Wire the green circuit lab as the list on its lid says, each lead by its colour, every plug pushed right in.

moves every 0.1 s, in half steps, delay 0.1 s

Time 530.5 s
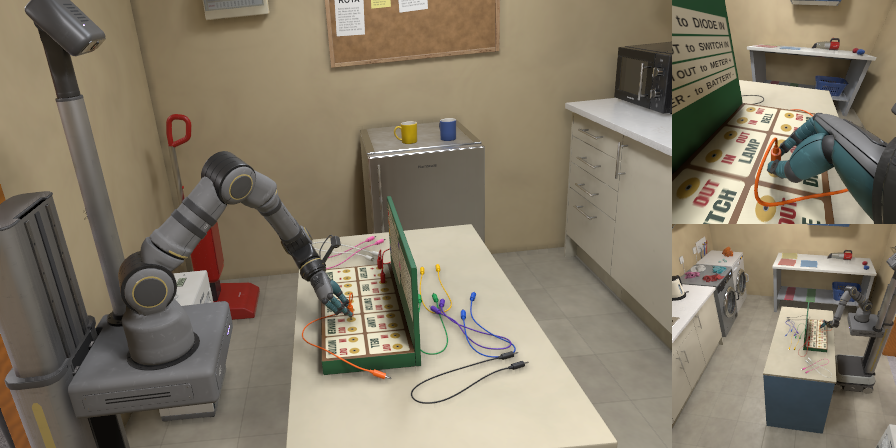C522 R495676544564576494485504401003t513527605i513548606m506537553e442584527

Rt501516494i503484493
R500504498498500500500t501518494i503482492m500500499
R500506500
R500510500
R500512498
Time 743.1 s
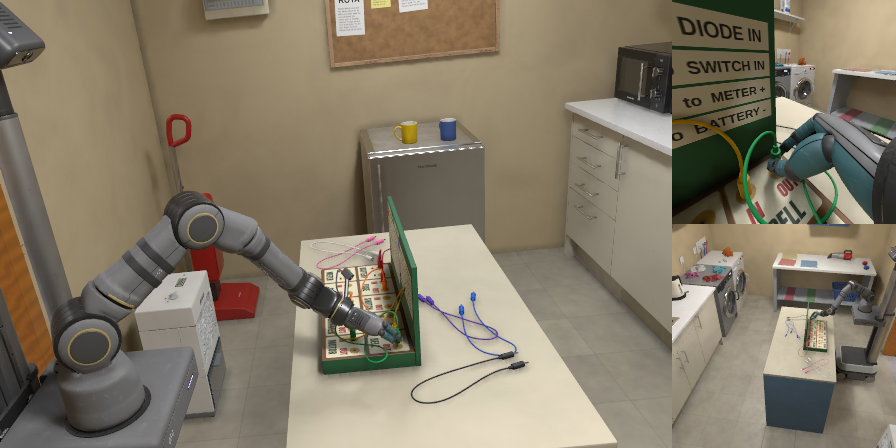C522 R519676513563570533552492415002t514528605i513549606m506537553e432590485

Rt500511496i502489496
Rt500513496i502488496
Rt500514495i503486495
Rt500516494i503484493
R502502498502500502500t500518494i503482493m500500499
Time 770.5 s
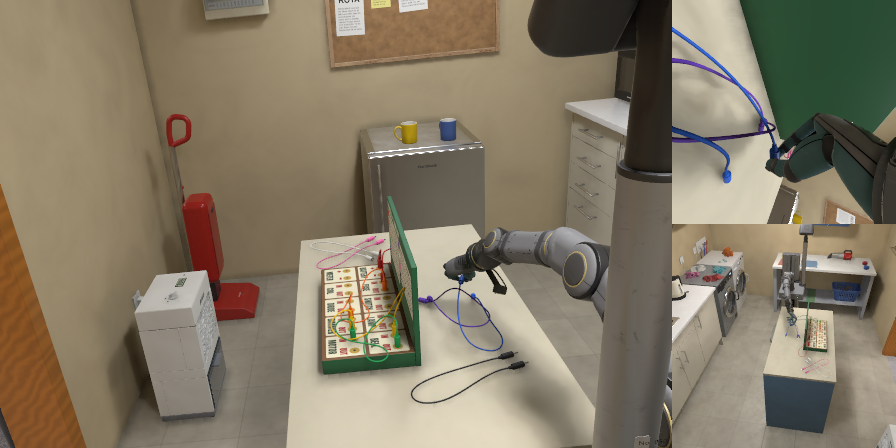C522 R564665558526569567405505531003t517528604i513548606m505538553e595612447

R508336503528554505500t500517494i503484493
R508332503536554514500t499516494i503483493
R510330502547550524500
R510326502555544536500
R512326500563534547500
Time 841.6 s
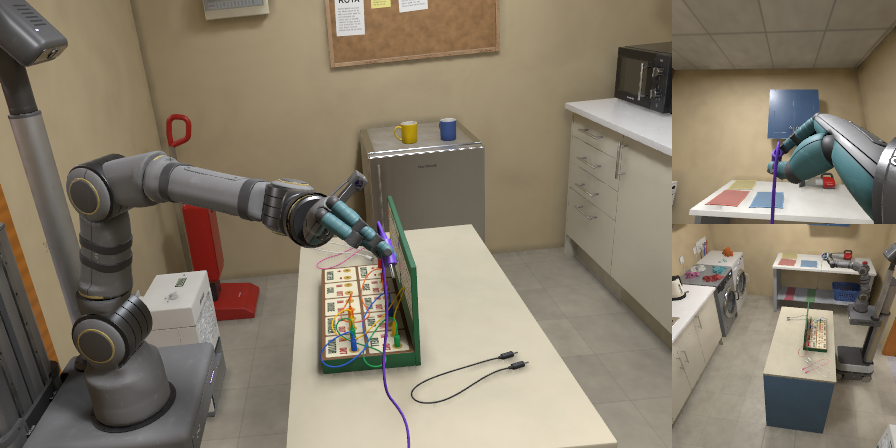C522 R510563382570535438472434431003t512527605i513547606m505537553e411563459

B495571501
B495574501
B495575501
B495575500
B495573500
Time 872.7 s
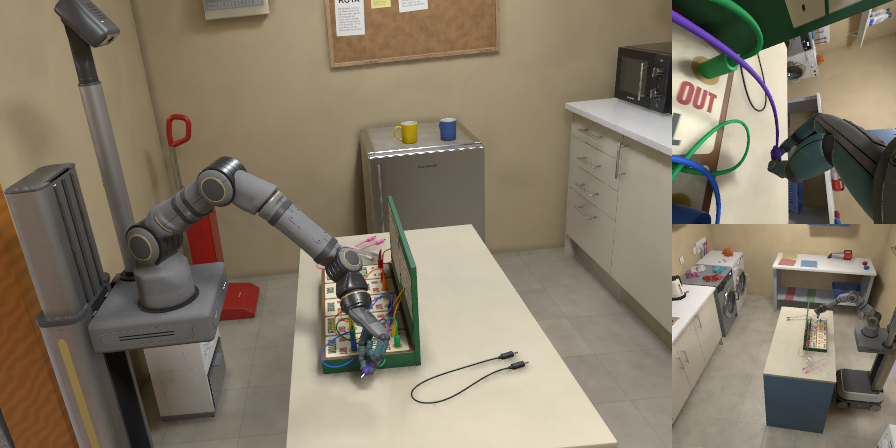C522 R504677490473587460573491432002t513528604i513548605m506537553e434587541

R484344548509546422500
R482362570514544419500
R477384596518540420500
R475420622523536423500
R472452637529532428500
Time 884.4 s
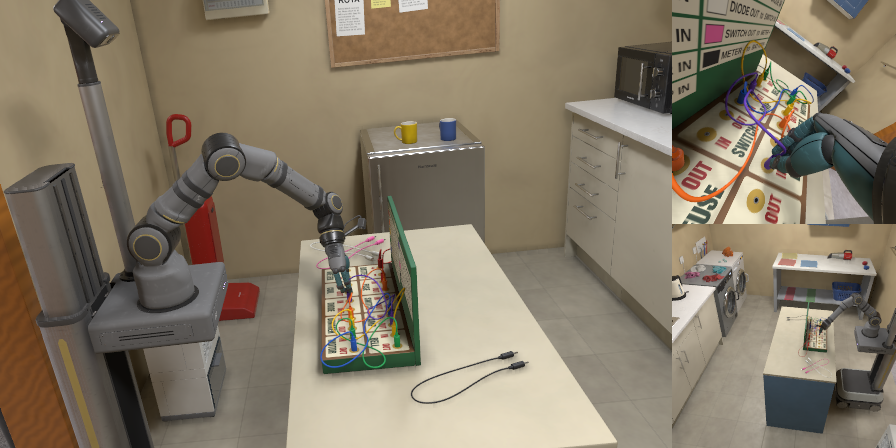C522 R495674568521598497485500401000t512533605i518548606m504541602e433582563

hold
hold
R498500498t501501499m502485496
R498494498t502502498
R498490498t503503497m502484495
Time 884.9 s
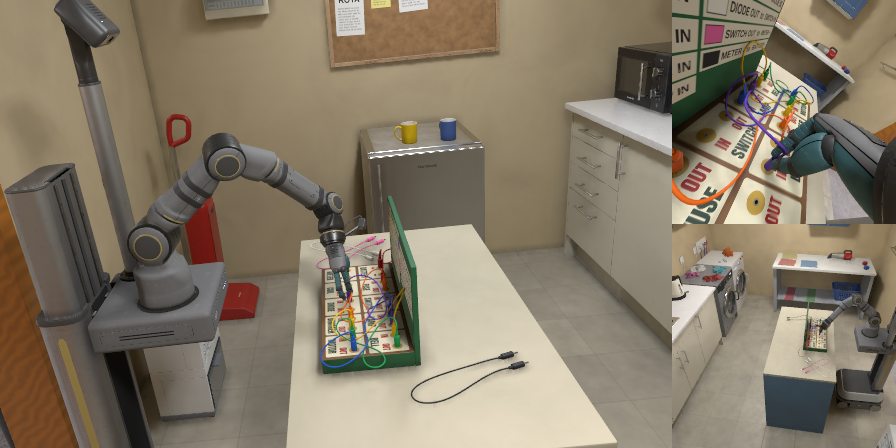C522 R495674567521598497485500401009t510533605i518545606m501564610e433582563

Rt503505497
Rt503506498
Rt503507499m500498499
Rm500499500
hold
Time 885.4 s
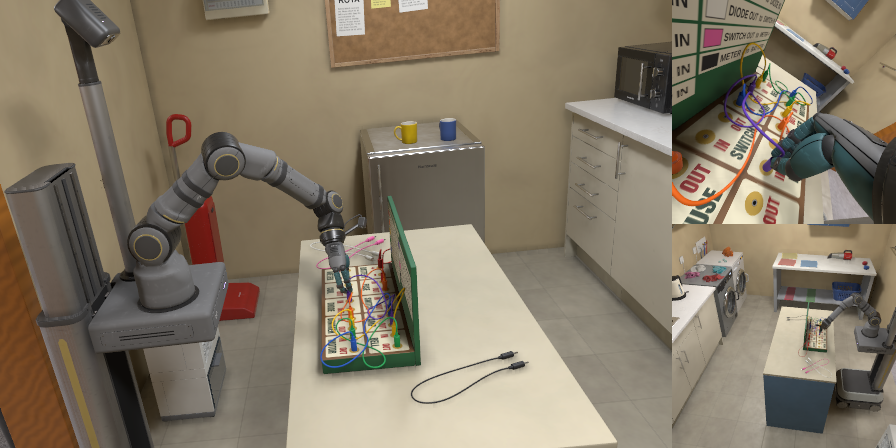C522 R495673567521598497485500401000t512533604i518544606m504546605e432581563

Rt502503499i500499499m500502500
Rt499484500i500511501m500513500
Rt499480499i498511501
Rt499482498i497511500m500513500
Rt499489499i499511499
Rt500499500i501508499
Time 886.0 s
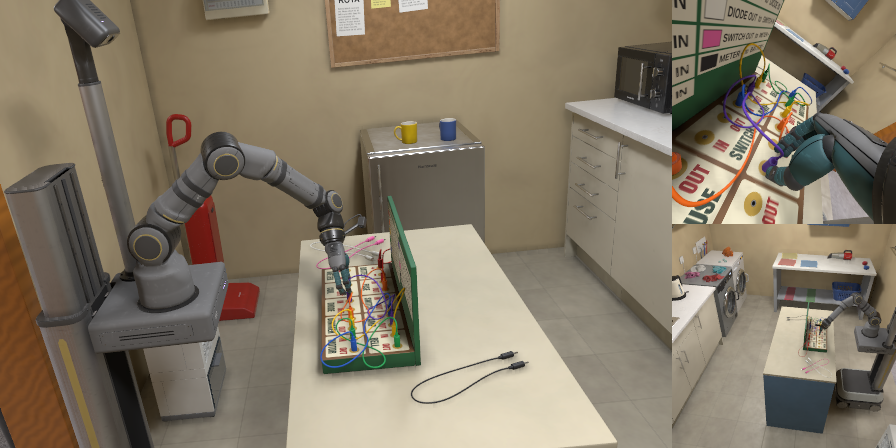C522 R495673567521598496485500401022t511520604i517553606m503556605e432581563

Rt500502502i502505500
hold
Rt500503501
hold
hold
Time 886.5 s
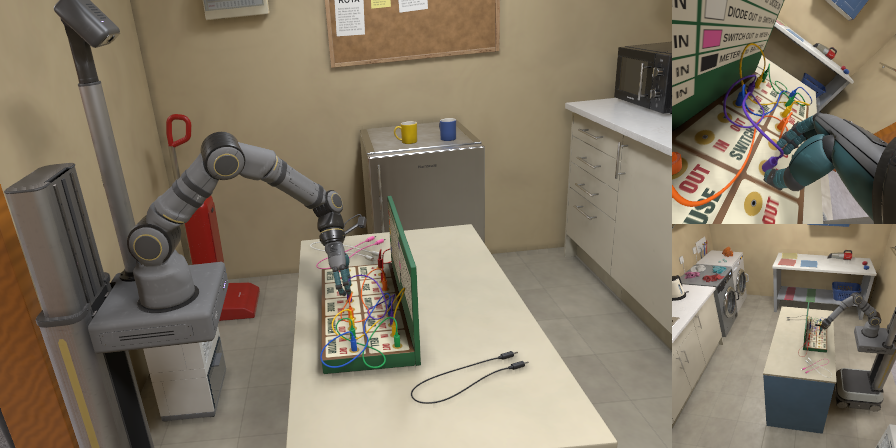C522 R495673567521598497485500401032t511517604i517561606m503561605e432581563

R500498498t501501500i495499500m500484488
R500494498t502505499i496497499m502475461
R500490498t503517496i498484496m502479459
R500484498t501504500i499496499
R500474500t500496501i499503501m500500490
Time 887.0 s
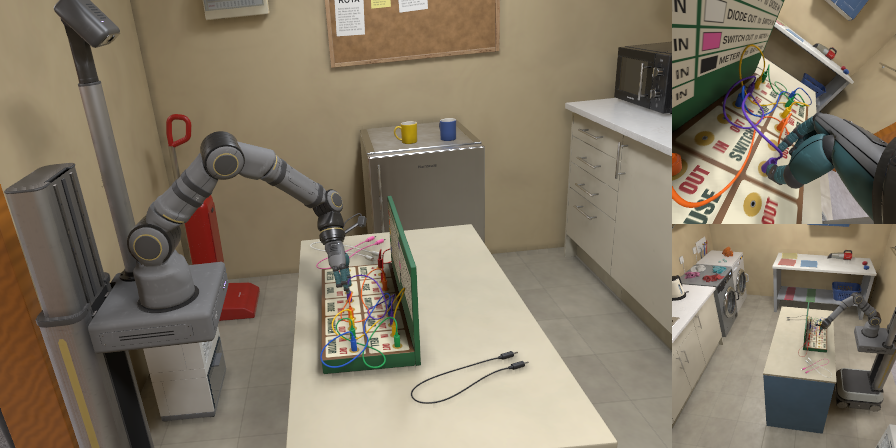C522 R495672567521598497485500401006t513526603i514553604m505537568e432581563

R500458502498498500500i499508502
R505434519488486500500m500499499
R509416540475472502500
R518420570459456503500
R524436595447446503500
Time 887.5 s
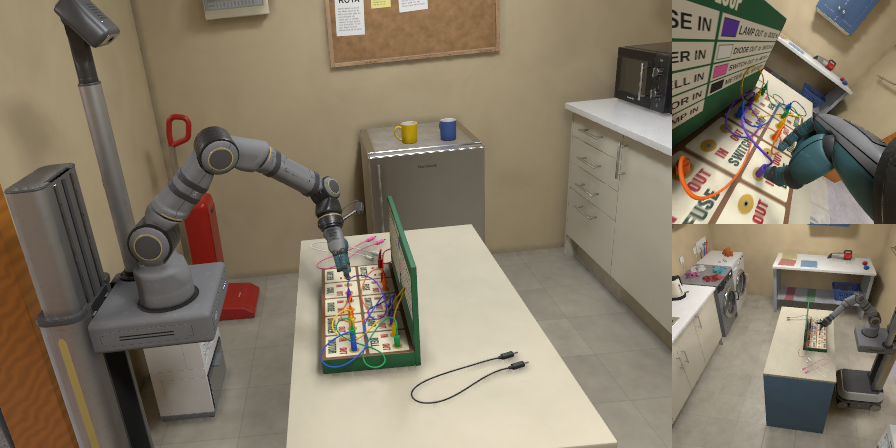C522 R496661570521597491493493400016t512519605i513559606m505536563e429578564

R528462610436440505500
R530482621432438507500
R531502627431440511500
R532516635431440514500
R534528644433442523500
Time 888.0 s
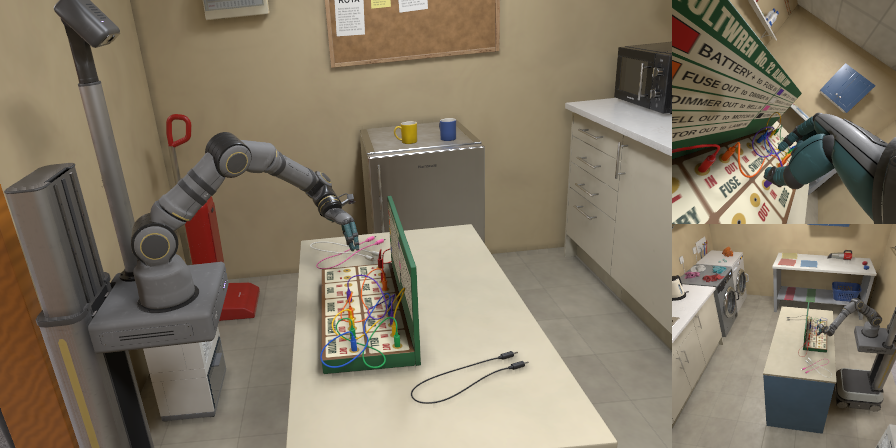C522 R502655591525589461532454417017t512519605i513559606m505536562e432585578

R537532650438444530500
R536534646443442537500
R534532636450438542500
R529530617456432545500
R525526602460430546500
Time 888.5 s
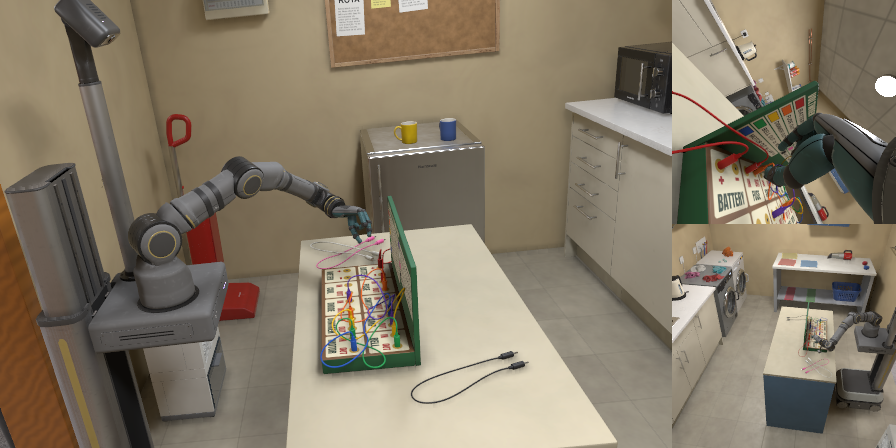C522 R509661618527574439569441459017t512519605i513559606m505536562e434605597

R523526589462426544500
R521528581464424543500
R518532574465422541500
R517536568467422541500
R515540564467422539500
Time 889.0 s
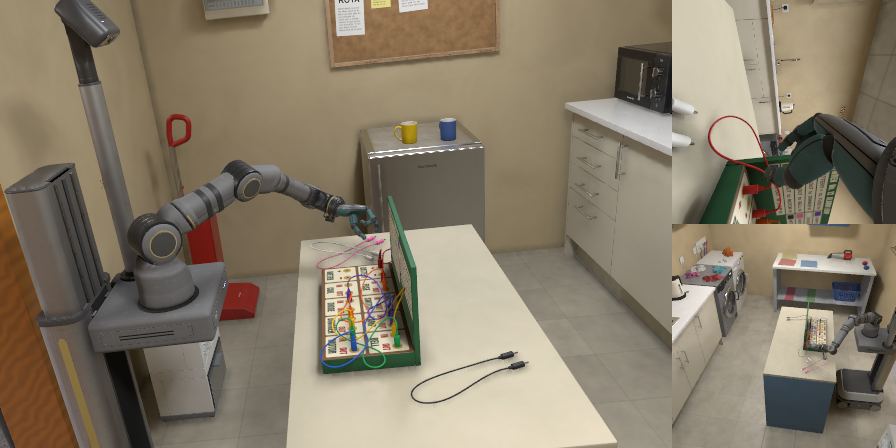C522 R513666635537567436591461512017t512519605i513559606m505536562e432608601

R515544564467422539500
R513548563468422535500
R514548561470426531500
R512542551478440525500
R510530536485458518500
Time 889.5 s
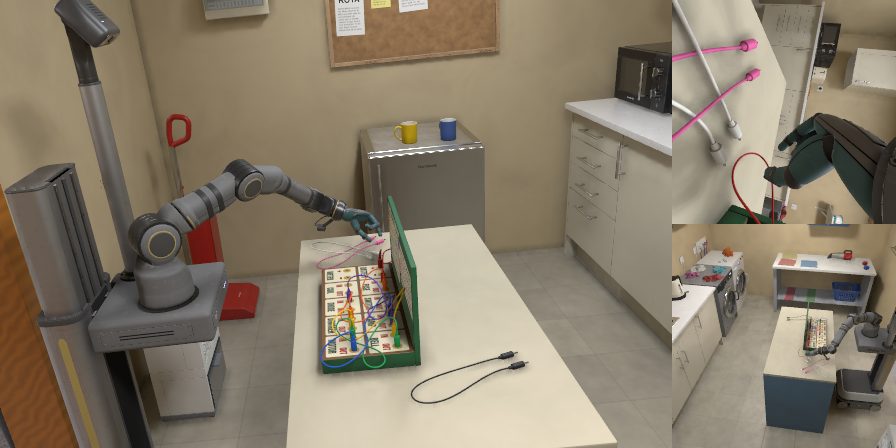C522 R516675648552564444578491562017t512519605i513559606m505536562e434607598

R508518522490474510500
R504512513
hold
R500502502500498502500
hold
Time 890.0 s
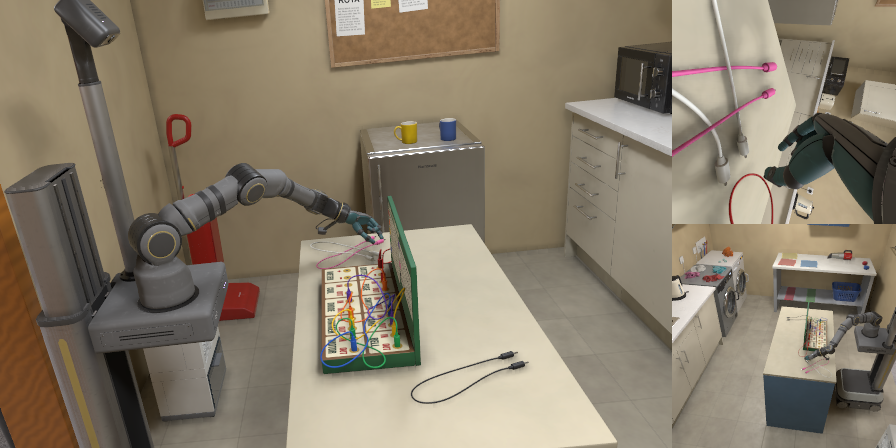C522 R518678652556564448568500573017t512519605i513559606m505536562e435610598

R500498498
hold
hold
R498532502500498500500
R495562503500496500500
R495574503500494500500
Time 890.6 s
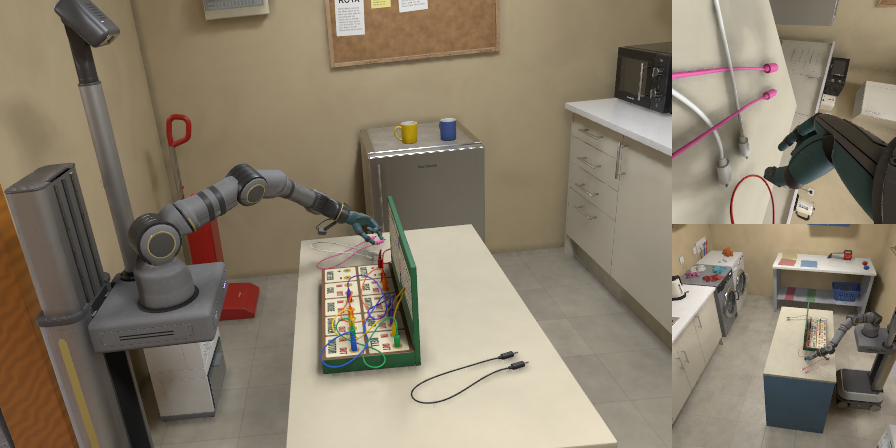C522 R518680652556565448568500574017t512519605i513559606m505536562e436610598

R498562502
R500538500
hold
hold
hold
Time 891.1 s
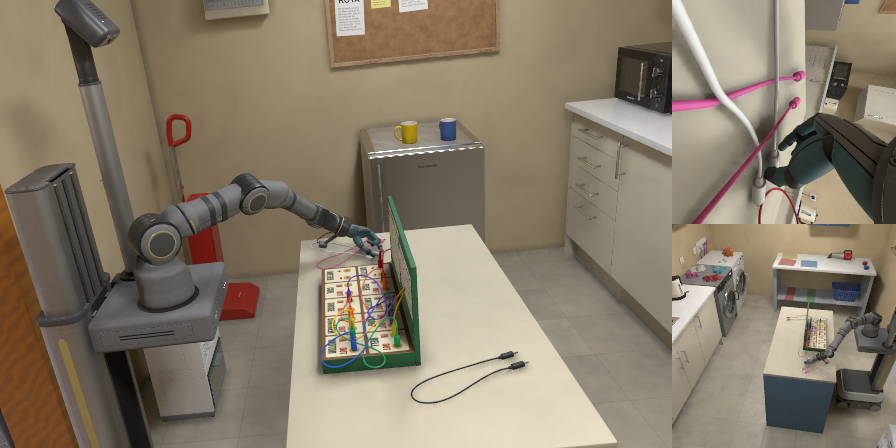C522 R517690653557564450566500575017t512519605i513559606m505536562e436617600

hold
R500502498
R500504498
hold
hold
Ri500501500
Rt501500500
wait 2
R499500496t501505500i500495500
R499498496
R497498493t501505500i500494500
R497500493t501505500i501494500
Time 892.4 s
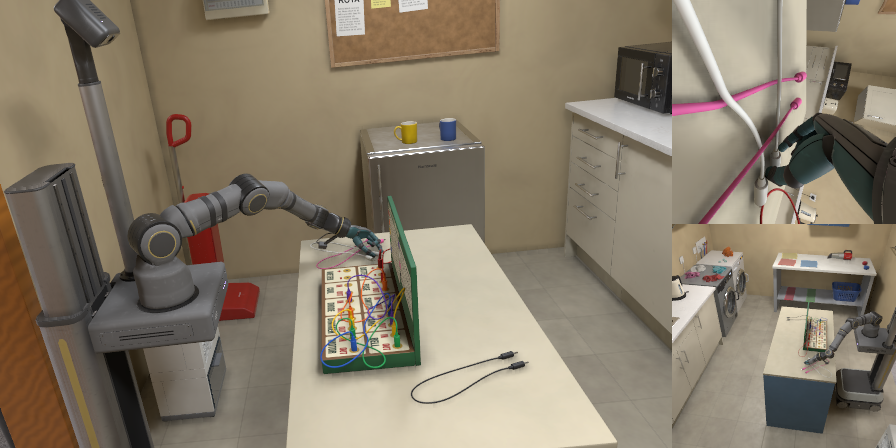C522 R517690653558564450566500575013t512521605i512557606m505536562e436617600

R497500493t501504500i501494500
Rt501504500i501494500
Rt501505500i501493500
Rt500505500i501493500
Rt500505500i501492499
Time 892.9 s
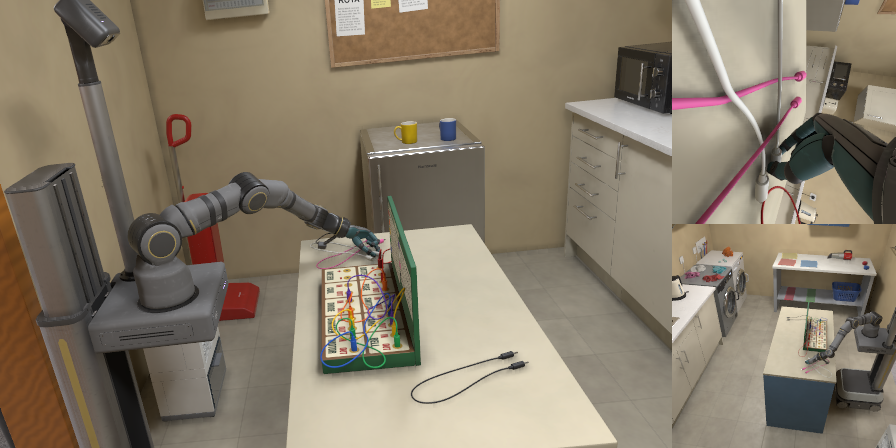C522 R517690652558564450566500575005t513527605i513551606m505536562e436616600

Rt500505498i501491497
Rt501511496i502486494m500500498
Rt502517493i503482491m500500497
Ri503483493
R498502498t502517494i503482493m500500497
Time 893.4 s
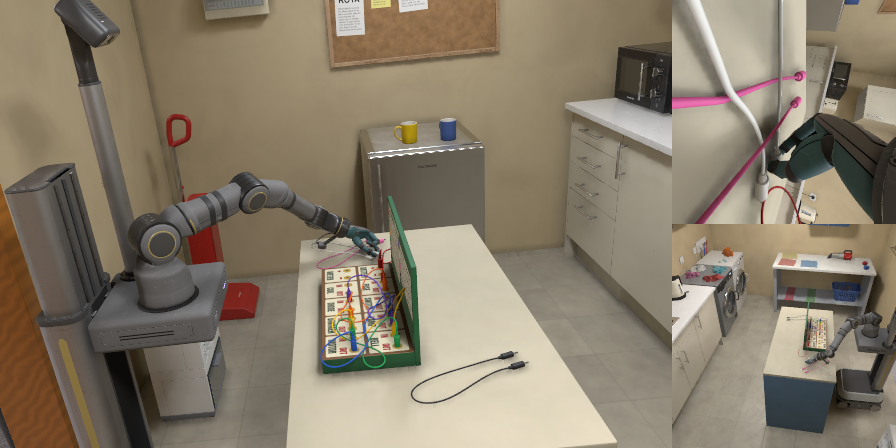C522 R517690652558564450566500575002t513528604i513548606m505536561e436616600

Rm500500497
hold
hold
R498488498500500500500m500500497
R498468498503502496500
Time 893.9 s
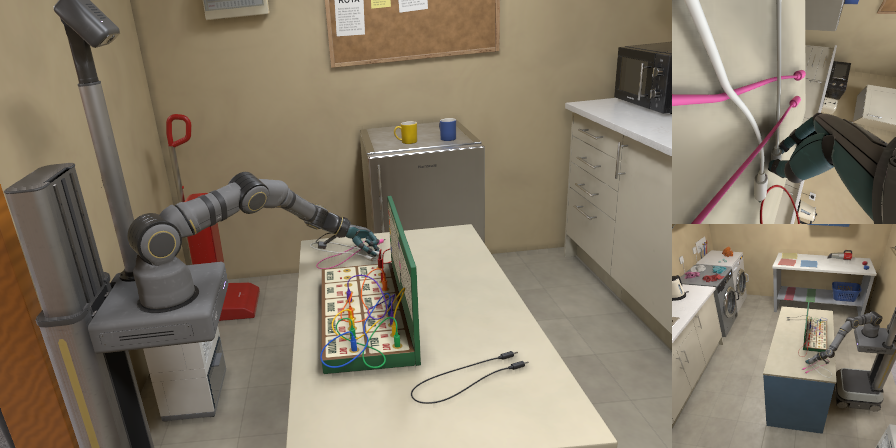C522 R517690652558564450566499575001t512529604i515548606m505536557e436616600

R499434492511516486500
R500402486522532469500t503512497i500487495m500501498
R499388480530548456500t503508498i499491497
R500386478537558450500
R500392476542560444500t502511497i501490497
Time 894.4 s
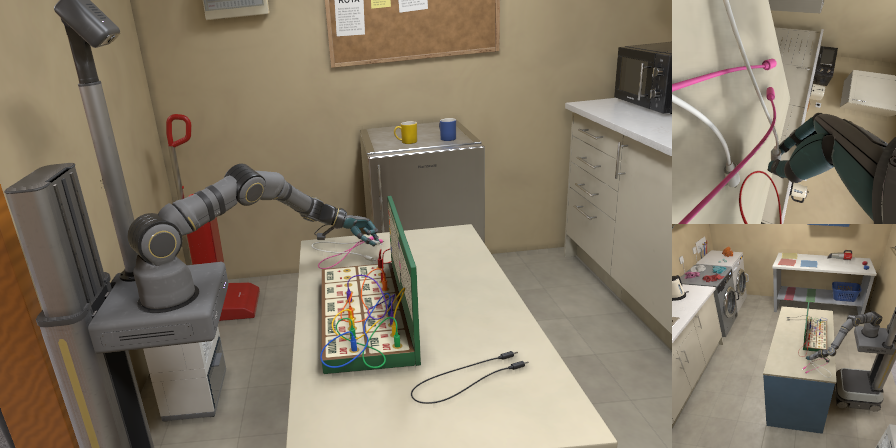C522 R517678651559562448574485566002t513528605i514548606m505537554e434610600

R500396476545558441500t502512496i502488495
R500400474545556439500t501514495i502486494
R501404472547552437500t502515495i503484494
R500406465551550438500t502517494i503483493
R498410453553546438500t501518494
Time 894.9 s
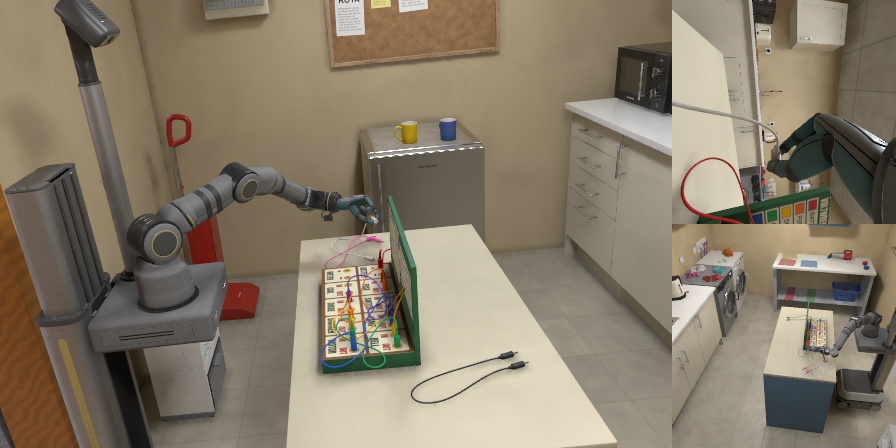C522 R517658646560555442578442524002t514528605i513548606m505537553e430611605

R499416433557542439500
R500426415563538442500i503483493
R502442393567532451500
R503460375572526460500
R502474358578518471500
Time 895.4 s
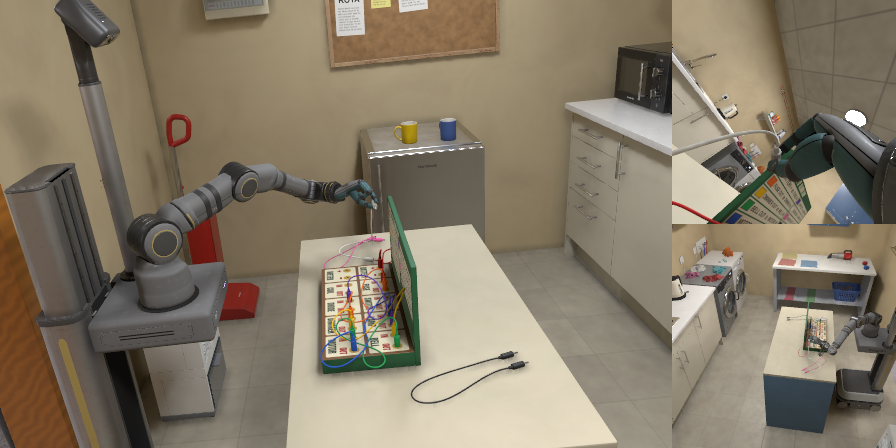C522 R517642634565553446549416477002t513528605i513548606m505537553e430608604

R502486346583514478500
R500492336588510487500
R501496330591510491500
R500500325592514496500
R499510327590520497500
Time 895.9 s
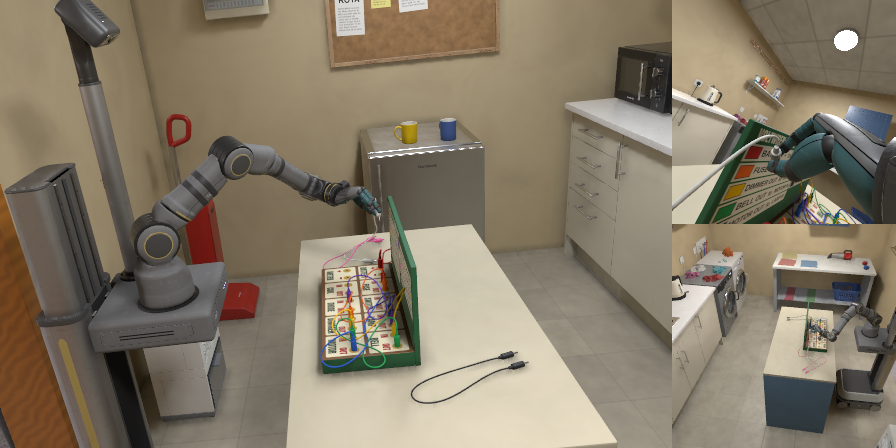C522 R518640606570566472533435431002t513528605i513548606m505537553e431586584

R500534336584528498500
R500562348575534501500
R502594368564538505500
R503616391553538509500
R502624419539532511500
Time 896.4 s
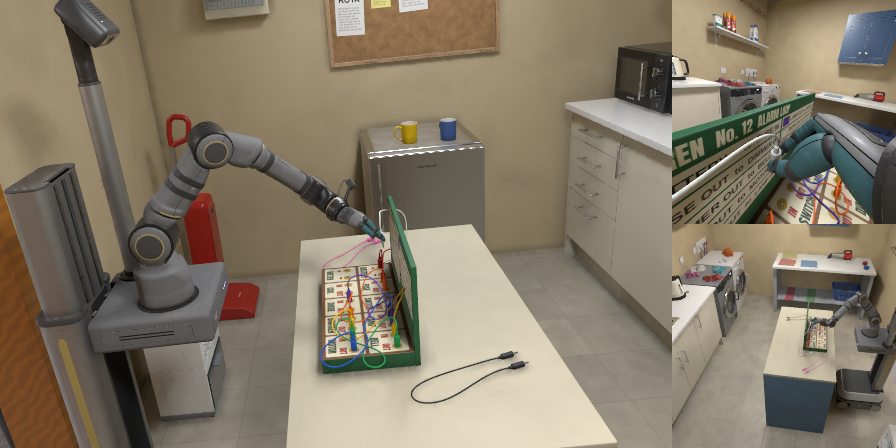C522 R518647576569572499518481403002t513528605i513548606m505537553e426575566

R501616445526524513500
R501586470
R500554486507506507500t501512496i502487496m500501499
Rt501508497i501492497
R498512498i501491497
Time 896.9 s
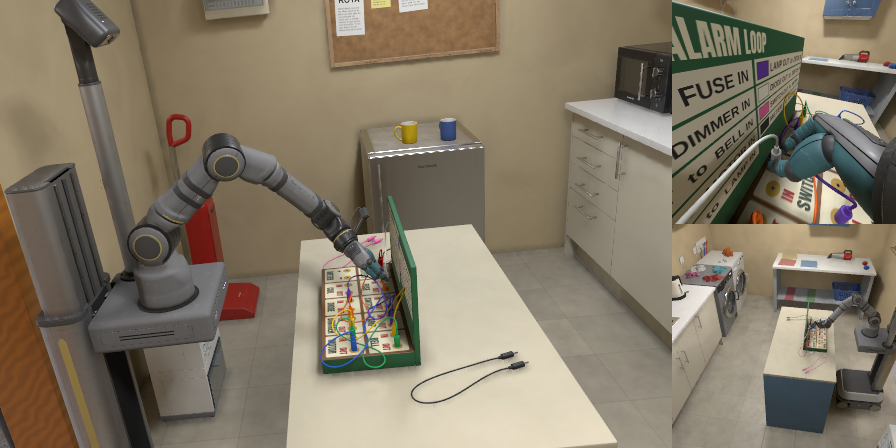C522 R518667565565576502503500400002t513528605i513548606m505538553e433582562

Rm500500501
hold
hold
hold
hold
R501510506496500499500
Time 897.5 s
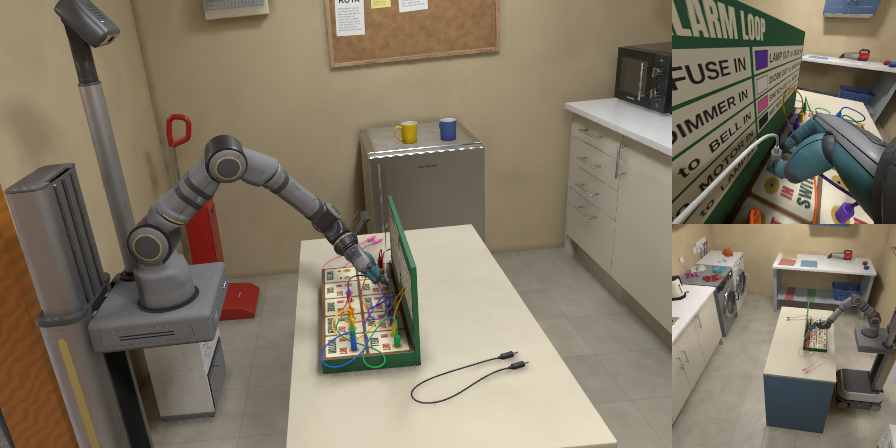C522 R518669565564577502503501400003t513527604i513548606m505538553e434583562

R502520513494500499500
R502528514
R502528513496500499500
R501522506
R500516502
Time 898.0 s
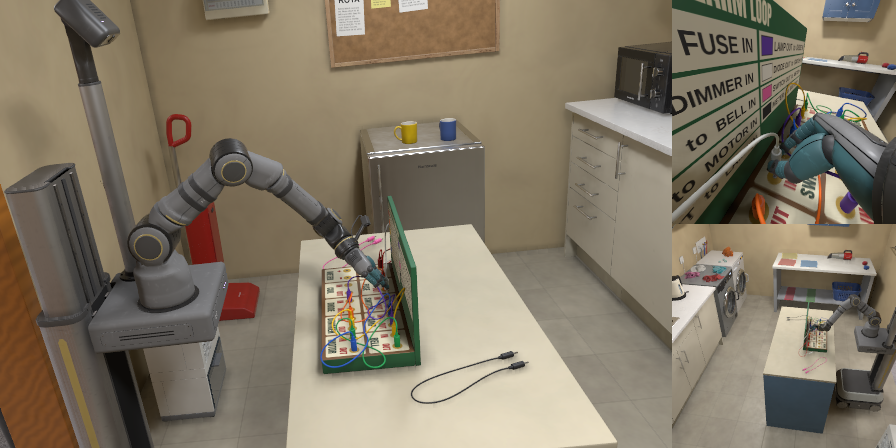C522 R518673567564577500503498400003t513527604i513548606m505538553e436585563

R500512500
R500510500
R500510500
R500510500
hold
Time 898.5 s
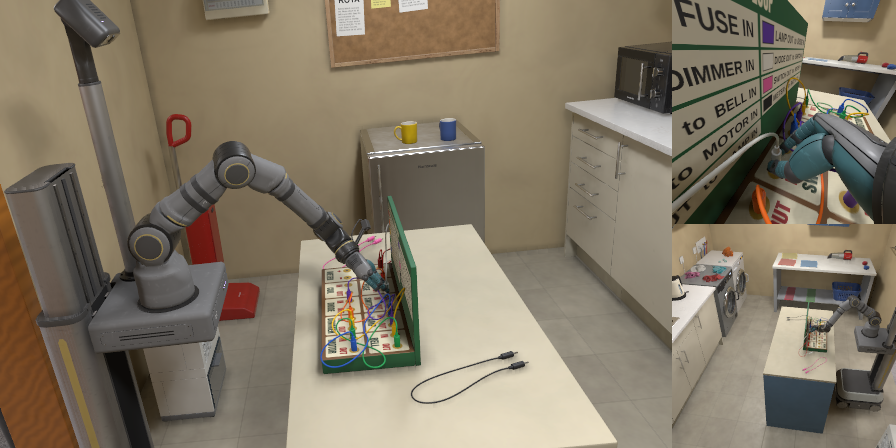C522 R518675567564577500502497400003t513527604i513548606m505538553e437587564

hold
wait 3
R500504498
R501506496502500498500
R501510496
R498514498t500510497i502489496
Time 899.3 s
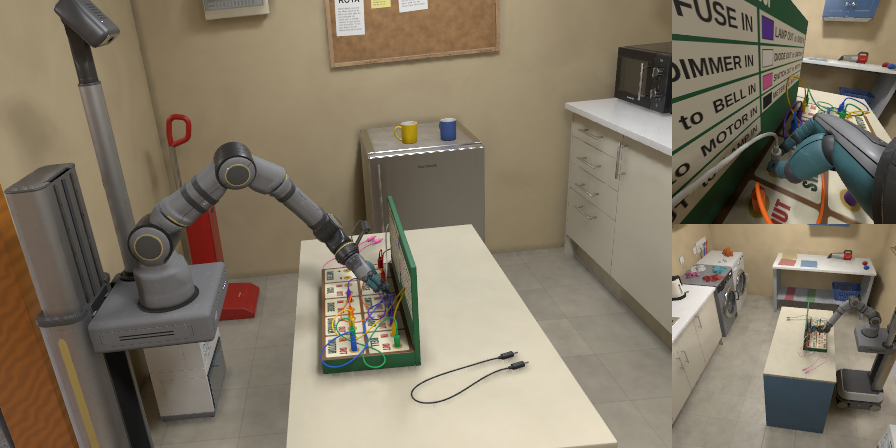C522 R518676567564577500503498400003t514527604i513548606m505538553e438588564

R498516500t500512497i502487495
R500518500t500513496i503486494m500500499
R500520500t500515495i503484494
R500522500t500517494i503483493
R500522500t500518494
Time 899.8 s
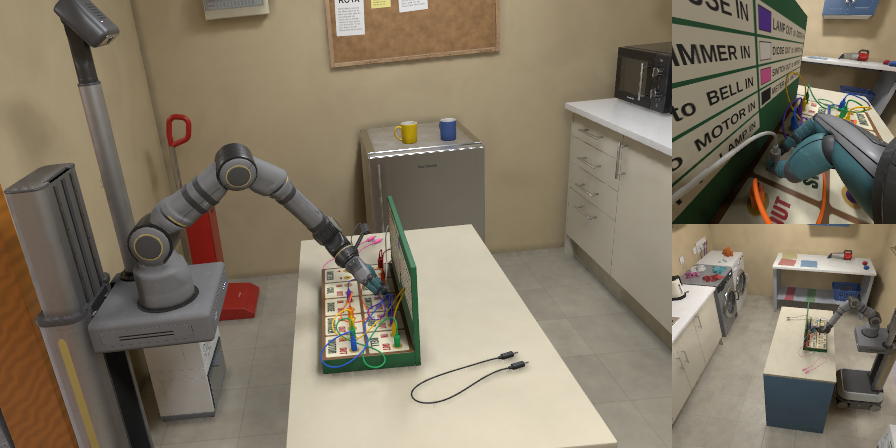C522 R518678567565576500502498400003t515527605i515547606m505538553e438589564

R500522500
R502520500i502482492
R502520500
hold
hold
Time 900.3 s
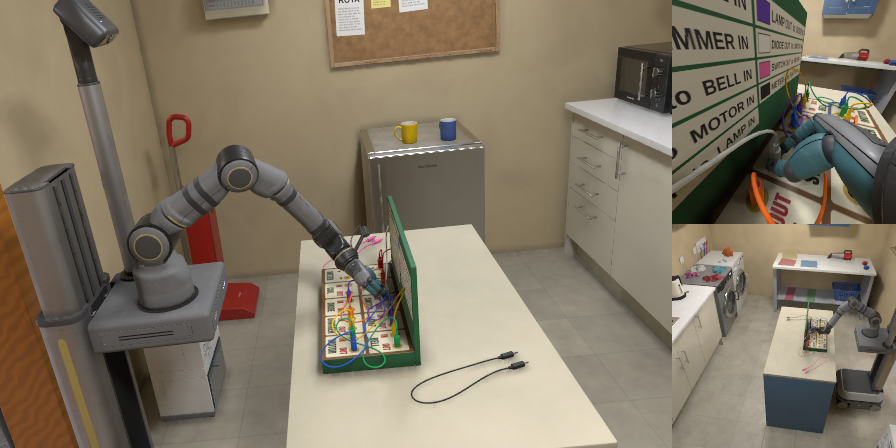C522 R518680567566575500502498400002t516528604i513547606m505538552e439590565

R502518500
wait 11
R504520499
R504522499
hold
R504524501
hold
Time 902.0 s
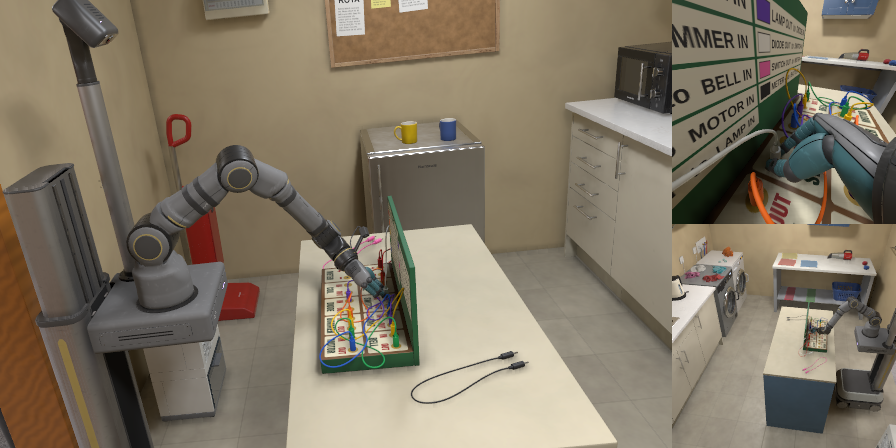C522 R517680567566575500502498400003t516527605i514546605m505538552e439590565

R504524501
hold
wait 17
R502510498502500502500t498516495i502486494m500500501
R500496498502500500500t497506498i500497498m500498503
R500490498t496496500i499509500m500500505
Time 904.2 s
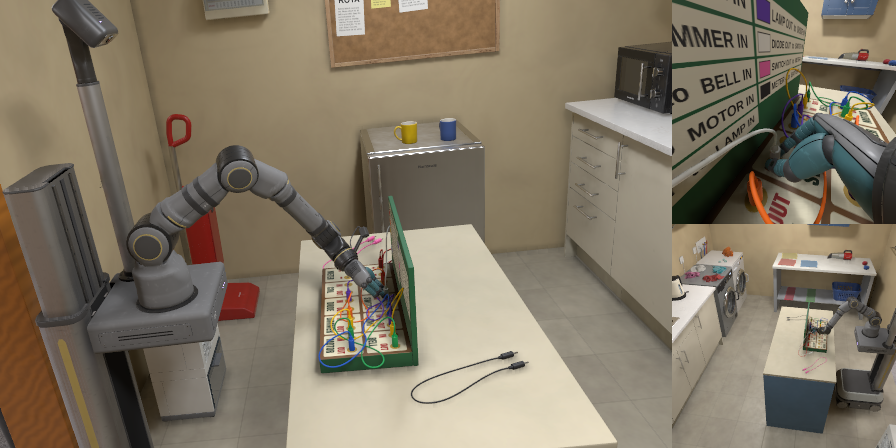C522 R517680567566575500502498400003t516527605i514546605m505538553e439590565

R500484498t496492500i499513500m500499505
R501470496t497491500i499513500m500500504
R496452497i500508500
R478426496t500497500i500503500m500500502
R454404496m500500502
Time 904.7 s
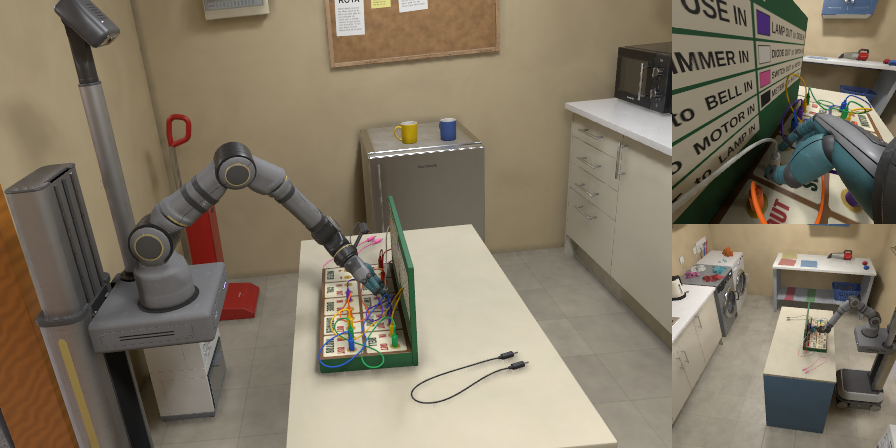C522 R517676567566575500502498400017t512519605i513560605m505537559e437587564

R422400495t500501500i500499500m500500503
R398410491
R402432491
R420452492
R450472495
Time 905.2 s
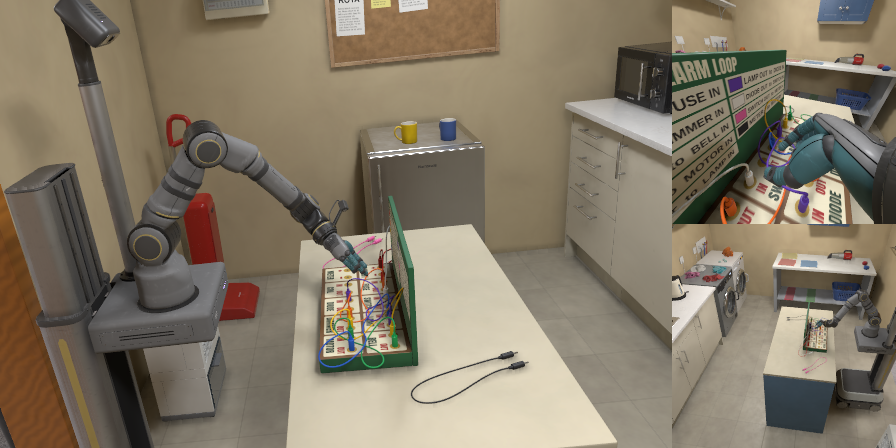C522 R504659566566575501503499400017t513519605i513560605m505537562e422572563

hold
hold
hold
hold
B500501500
B502507499
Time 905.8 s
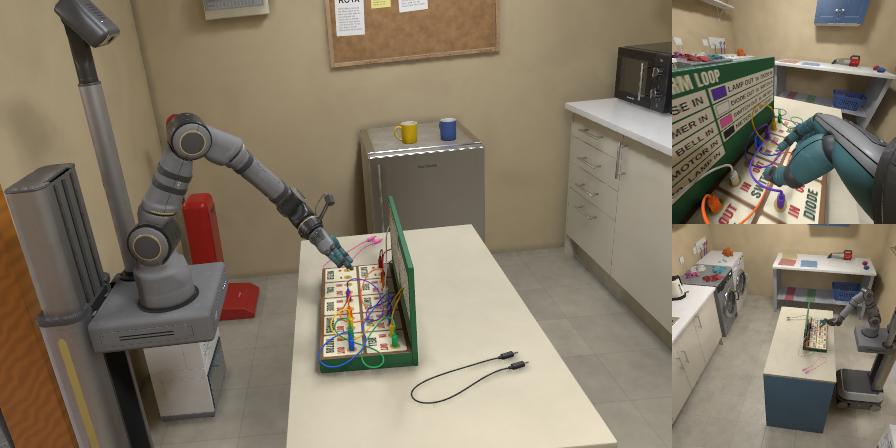C522 R497656566566575500502499400017t513519605i513560605m505537562e416568563

B505519498
B510533497
B513545496
B516554495
B518560495
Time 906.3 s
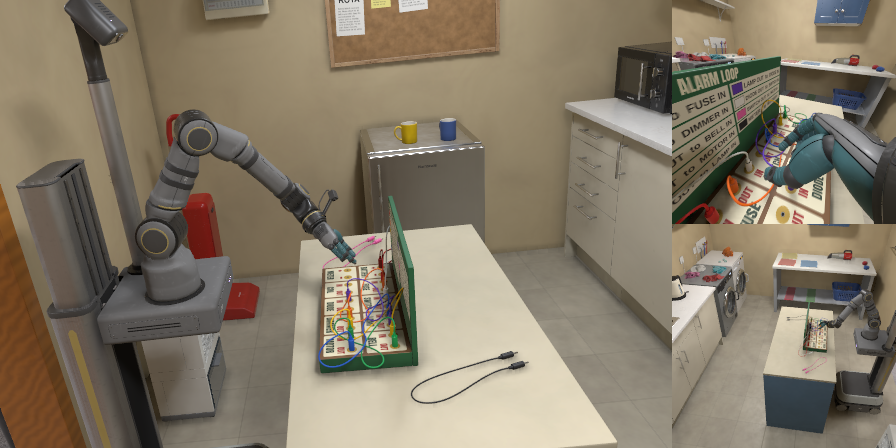C522 R500656576566575500502499400017t513519605i513560605m505537562e418568574

B519563494
B518562494
B516557494
B514549496
B512539497
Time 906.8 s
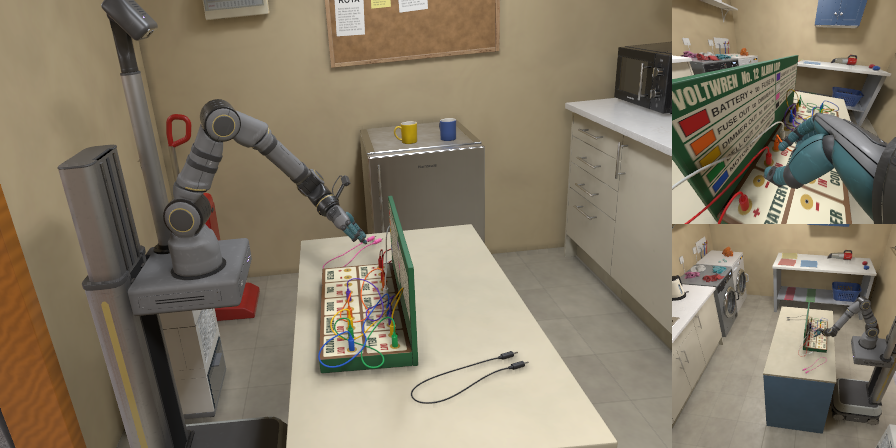C522 R508656606566575498500498400017t513519605i513560605m505537562e426568604

B508526498
B504512498
R499498494500500500500
hold
hold
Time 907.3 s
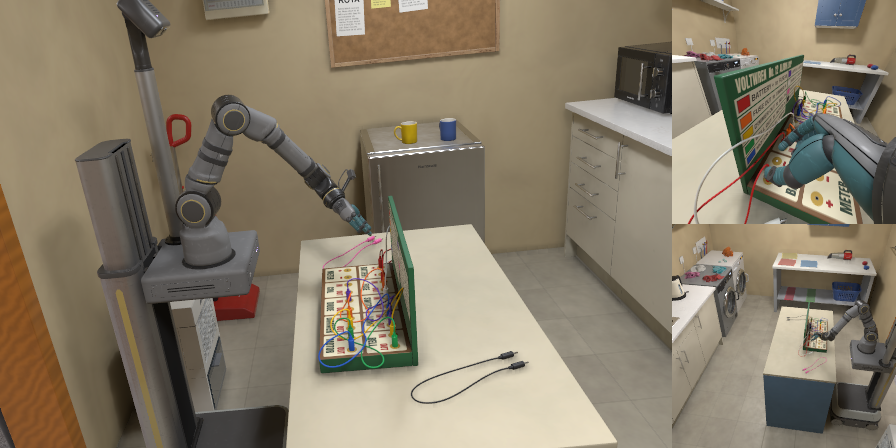C522 R511656616566575498499498400017t513519605i513560605m505537562e429568616

hold
R500500500
hold
hold
R502494502493496505500
R503488509484490511500
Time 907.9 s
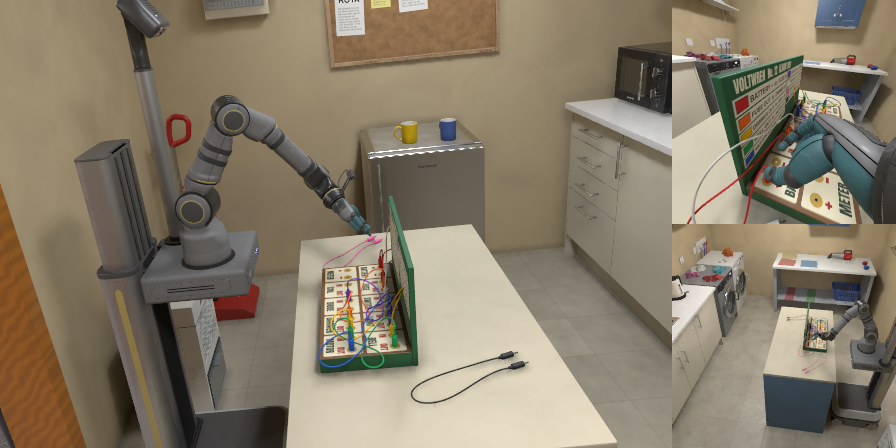C522 R511656616566575498499498400017t513519605i513560605m505537562e429568616

R505480517467482527500
R506476525452476541500
R509484530446474556500
R509496530444474565500
R512510524447478574500
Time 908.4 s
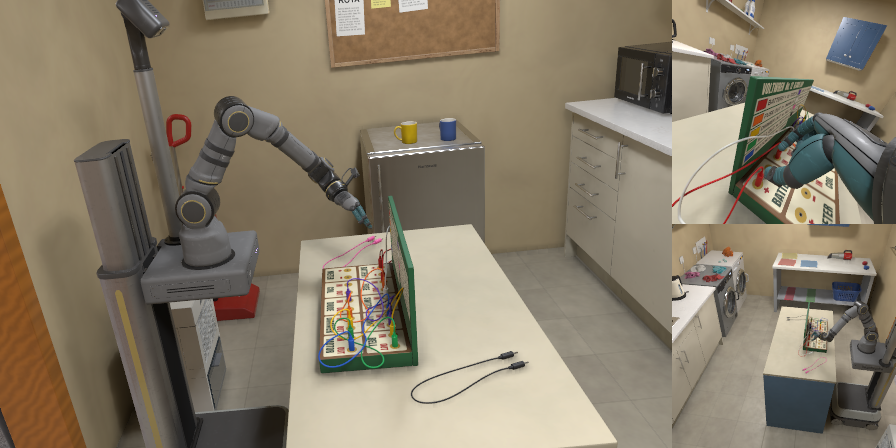C522 R512653619549586485514475404017t513519605i513560605m505537562e431570617

R511520520452480581500
R511528516456484588500
R510532512464486591500
R510534510474488595500
R511534508481490596500
